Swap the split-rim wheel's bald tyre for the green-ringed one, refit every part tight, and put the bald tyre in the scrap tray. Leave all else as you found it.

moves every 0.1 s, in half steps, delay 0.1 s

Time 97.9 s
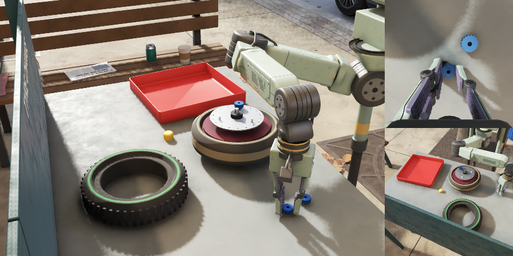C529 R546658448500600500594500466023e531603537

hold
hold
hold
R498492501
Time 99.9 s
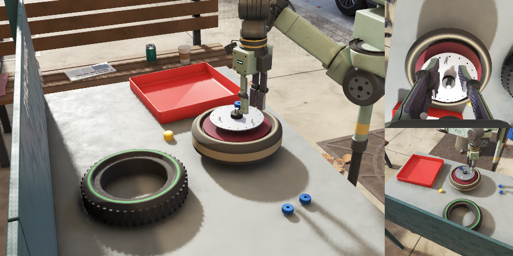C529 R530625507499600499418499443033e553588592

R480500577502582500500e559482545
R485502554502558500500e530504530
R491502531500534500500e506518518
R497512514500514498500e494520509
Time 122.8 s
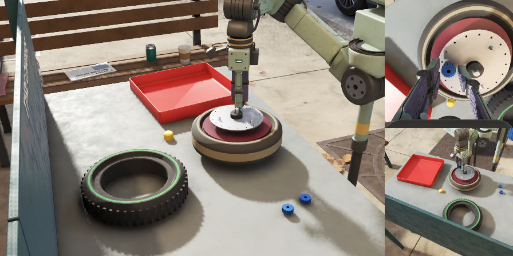C529 R526631526500600500474500404031e565589605

R500500500500622500500e498502500
R500500500500604500486e504492499
R500500500500524500500
R500500500500432500500
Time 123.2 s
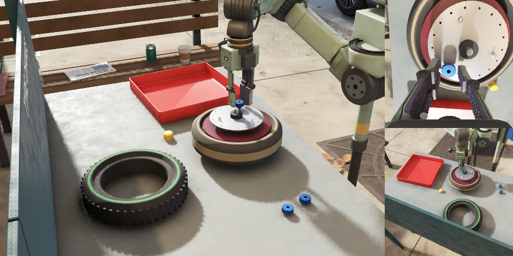C529 R526631526500600500414500449031e565589605

R500500500500386500500
R500500500500378500500e469548499
R500500500500378500492e480530497
R500500500500378500500e492510498
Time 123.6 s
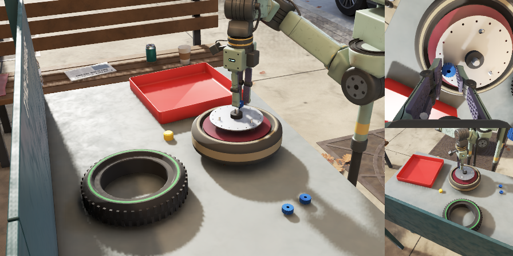C529 R526631526500600500456500410023e559597605

R500500500500380500500e500498500
R500500500500378500500e506492501
R500500500500376500500e500498498
R500498500500380500500e499500498
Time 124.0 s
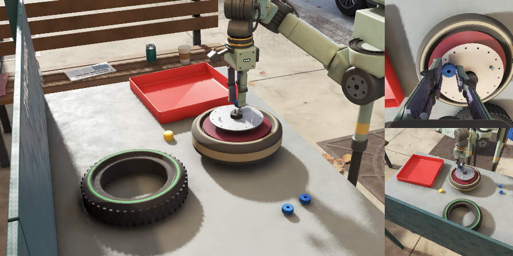C529 R526631526500600500543500410023e559598605

R500498500500378500500e500496498
R500498500500380500500e498500500
R500496500500376500500e494506499
R500496500500378500500e499500498
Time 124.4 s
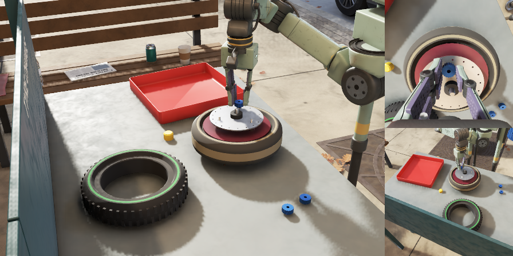C529 R526631526500600500597500477023e559598605

R500496500500376502500e506490499
R500494500500378502500e502494499
R500494500500378500500e497502497
R500494500500380500500e500496498
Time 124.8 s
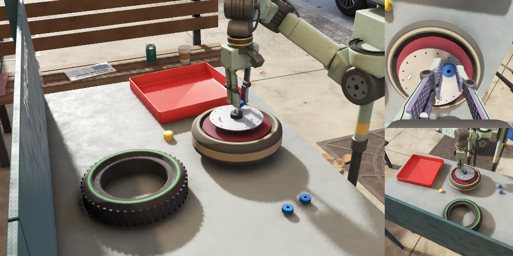C529 R526631526500600500585500552023e559598605

R500494500500380500500e500498500
R500494500500376500500e500498500
R500494500500376500500e500496498
R500494500500378500500e502494499
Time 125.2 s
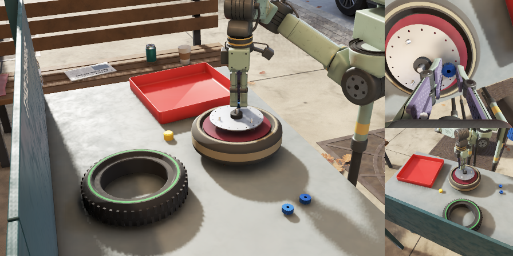C529 R525631526500600500502500600023e558599605

R500500500500380500500e490514498
R500502500500386500500
R500502498500428500500
R500502500500472500500
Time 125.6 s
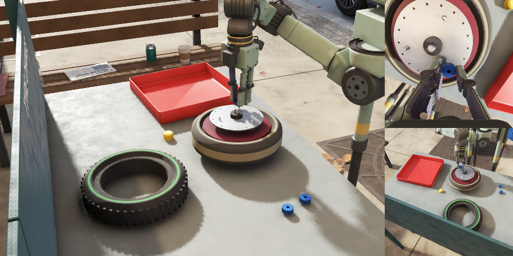C529 R525630526500600500425500566023e556602605

R500500500
R500500500500500500500
R500498500500500500490
R500486500
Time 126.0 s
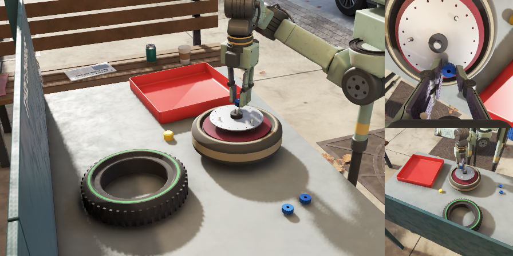C529 R525630526500600500417500556023e555604604

R501474502
R504470511500504500500
R504476526500508500500
R510488554500516500500e553478537
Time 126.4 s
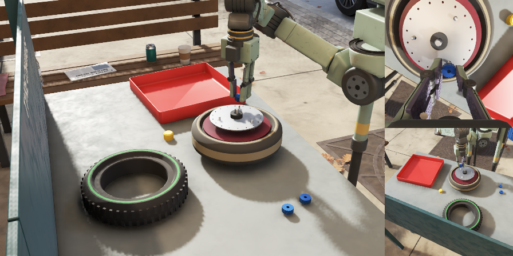C529 R526627526500600500417500556023e556602604

R517504578500524500500e583478559
R524526600500530500500e594506572
R524548608500532500500e594532572
R520574597500530498500e602524563
